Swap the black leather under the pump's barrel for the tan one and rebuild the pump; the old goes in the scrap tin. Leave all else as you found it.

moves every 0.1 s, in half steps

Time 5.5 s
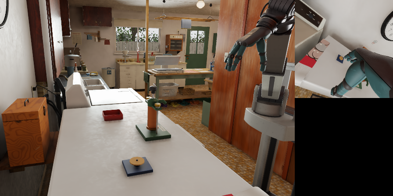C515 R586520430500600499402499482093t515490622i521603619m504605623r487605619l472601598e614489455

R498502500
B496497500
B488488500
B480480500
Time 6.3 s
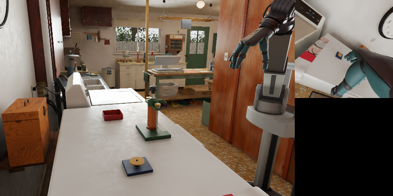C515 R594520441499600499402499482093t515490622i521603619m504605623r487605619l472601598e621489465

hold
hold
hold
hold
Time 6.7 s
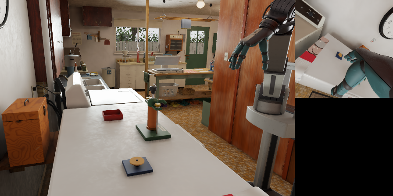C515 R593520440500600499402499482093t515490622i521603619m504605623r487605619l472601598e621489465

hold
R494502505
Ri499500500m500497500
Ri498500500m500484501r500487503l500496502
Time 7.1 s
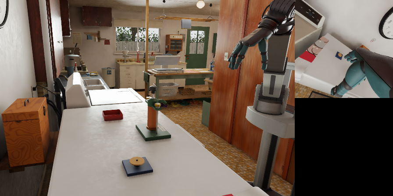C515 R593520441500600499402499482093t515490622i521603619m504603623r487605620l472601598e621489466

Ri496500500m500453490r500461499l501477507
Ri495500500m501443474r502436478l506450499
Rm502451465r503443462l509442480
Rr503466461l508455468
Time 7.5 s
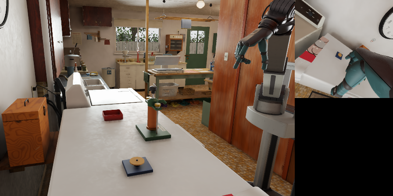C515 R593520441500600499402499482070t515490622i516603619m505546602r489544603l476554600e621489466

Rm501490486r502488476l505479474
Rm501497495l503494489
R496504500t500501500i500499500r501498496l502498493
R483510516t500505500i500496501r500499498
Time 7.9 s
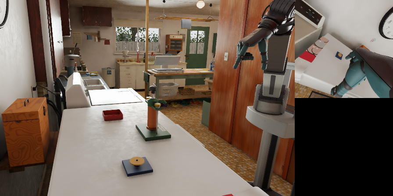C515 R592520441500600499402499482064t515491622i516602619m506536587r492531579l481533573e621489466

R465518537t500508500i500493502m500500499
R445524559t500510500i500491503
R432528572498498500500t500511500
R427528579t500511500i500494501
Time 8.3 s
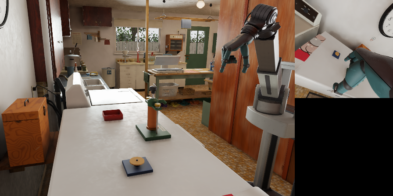C515 R583524452500600498402499481050t515501622i516594621m506536587r491531578l481532571e612493476

R427528581500498498500t500511500i500494501
R427526579500498498500t500509500i500492501
R427526579498498500500t500507500i500492501
R427526581t500506500i499491501
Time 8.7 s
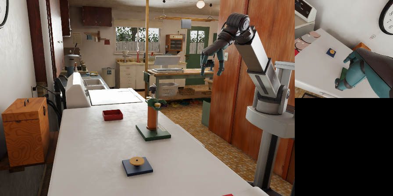C515 R565530471500600497402500480032t515513622i516584623m506536587r491531578l481532571e599498492

R429528581500498500500i499490501
R427528579500498500500t500504500
R427528579498498500500t500504500i500499500
R427528581498498500500t500504500i500498500
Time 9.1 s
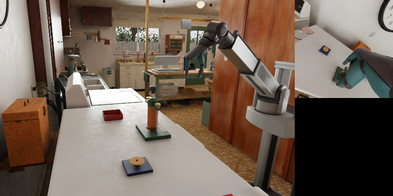C515 R550536488501600496402500478023t515519622i515577623m506536587r491531578l481532571e586503508

R427530581498496500500t500499500i500497500
R427530579498496500500t500500499
R427530579t500502500
R427530581498498500500
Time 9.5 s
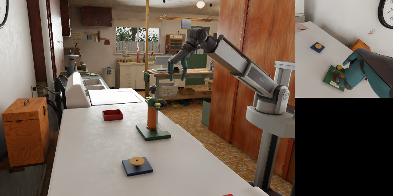C515 R535542505501600495403500476020t515520622i515574623m506536587r491531578l481532571e573509524

R429532581498496498500t500502500
R427532581498496500500
R427534579498496500500
R427536581496496500500
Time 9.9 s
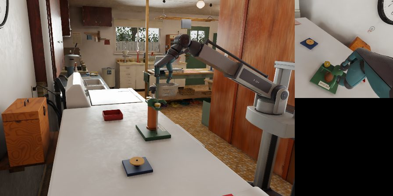C515 R520549521502600493404500473019t515521622i515574623m506536587r491531578l481532571e559515539

R431536578496496498500
R431542578498494500500
R434546574498494500500
R447548559
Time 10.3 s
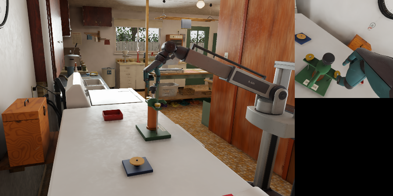C515 R508556535503600491405500469019t515521622i515574623m506536587r491531578l481532571e546522555

R465544537498498500500
R482530520
R493514507
hold
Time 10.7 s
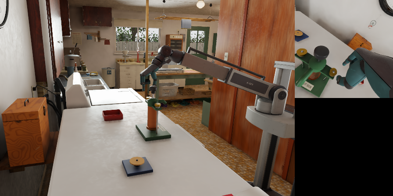C515 R503562541503599490405500468019t515521622i515574623m506536587r491531578l481532571e541528560

hold
hold
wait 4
R496504502
R494504503
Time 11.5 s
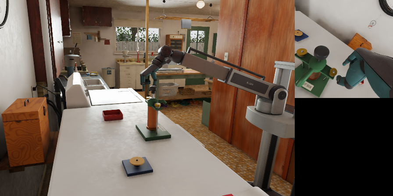C515 R503563541503599490405500468019t515521622i515574623m506536587r491531578l481532571e542528560

hold
hold
hold
R496526504
R493550509
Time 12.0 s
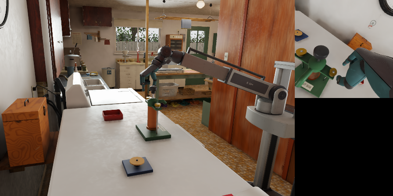C515 R503563541503599490405500468019t515521622i515574623m506536587r491531578l481532571e541529560

R493560511
R497554508
R517532511
R535512511
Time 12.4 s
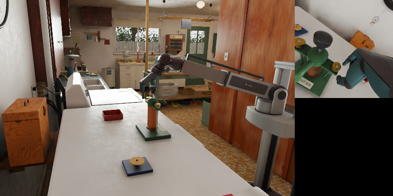C515 R504574543503599490405500468019t515521622i515574623m506536587r491531578l481532571e543538562

R535502491
R521502468500500498500
R514502451i501499500
R511502441i502494500
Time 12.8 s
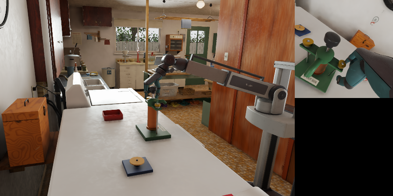C515 R509574539503599490405500469024t515521622i513584623m506537587r491531578l481532571e548538558

R473502448i503487500
R429502466i502490499
R430504500i500498500
R459504532i499502500
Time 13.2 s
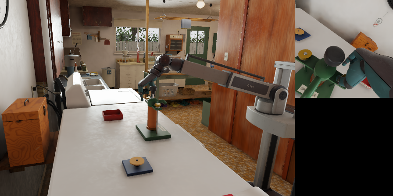C515 R501574531504599490405501468018t516521622i516571622m506536587r491531578l481532571e538538552

R478502552
R487502559t490505499
R525502558t486508499
R560502547t483515499
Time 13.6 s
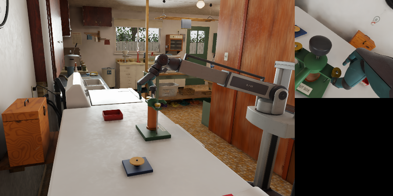C515 R500574541504599490405500469025t520515623i515574623m506537587r491531578l481532571e539538560

R561502505t491509498
R535500469t497501500
R518502452t500499500
R511502443t502498501i502493501
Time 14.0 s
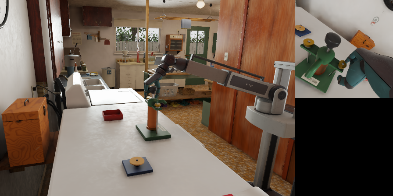C515 R509574538503599490405500469023t513522622i513585622m506537587r491531578l481532571e548538558

R472502452i503487501
R429502468i502489500
R430504500i500498500
R461504532i499501500
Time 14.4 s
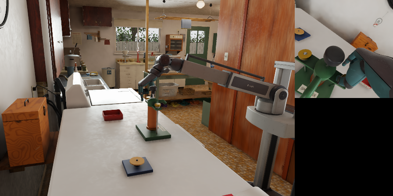C515 R500574531504599490405501468021t518518623i516571623m506536587r491531578l481532571e538538552

R478502552i499503500
R487502559t490505499
R523502558t484509499
R560500545t483518498
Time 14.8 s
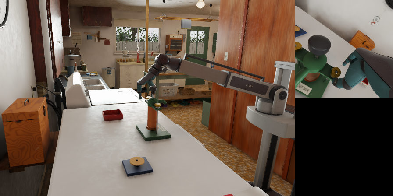C515 R500574541504599490405500469025t518515623i515574623m506536587r491531578l481532571e539538561

R562502503t494509498
R537502469t500501500
R518502452t502498501
R509502445i502492500
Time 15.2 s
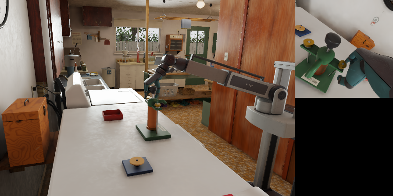C515 R509574538503599490405500469023t513523622i513585622m506537587r491531578l481532571e548538558

R472502452i503486500
R431502466t501499500i502489500
R432504500i500498500
R461504534i499502500
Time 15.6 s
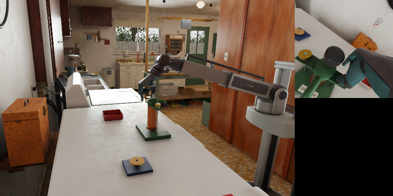C515 R500574531504599490405501468020t518519623i516571623m506536587r491531578l481532571e538538552

R476502552
R485502558t490505499
R525502558t486509499
R562502545t484517498
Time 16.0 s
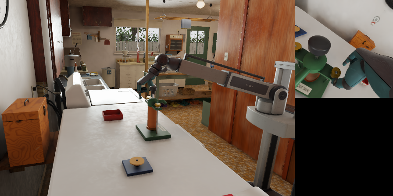C515 R500574541504599490405500469025t519515623i515573623m506537587r491531578l481532571e539538561

R562502503t493509498
R535500469t498501500
R518502452t500499500
R509502445t502498500
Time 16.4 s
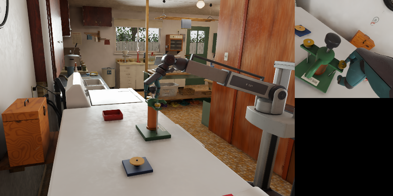C515 R509574538503599490405500469023t513522622i513585622m506537587r491531578l481532571e548538558

R472502452i503487500
R431502466t501499500i502488500
R432504500i500498500
R461504534
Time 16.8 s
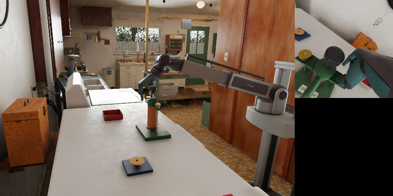C515 R501574531504599490405501468018t515521621i516571623m506536587r491531578l481532571e538538552

R476502552i499503500
R485502558t490505500
R525502558t486509500
R560502547t483516499
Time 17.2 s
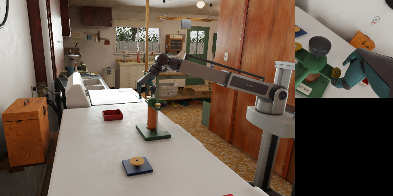C515 R499574539504599490405501469031t526509623i515574623m506537587r491531578l481532571e539538560

R561502505t492510498
R535500469t498501499
R518502452
R511502443t502497500i502493500
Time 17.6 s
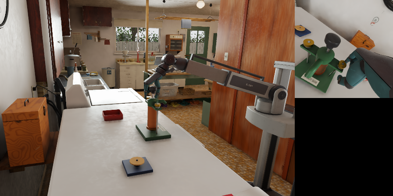C515 R509574538503599490405500469023t513523621i513585622m506537587r491531578l481532571e548538558

R472502452i503487501
R429502468i502489500
R430504502i500498500
R461504532i499501500
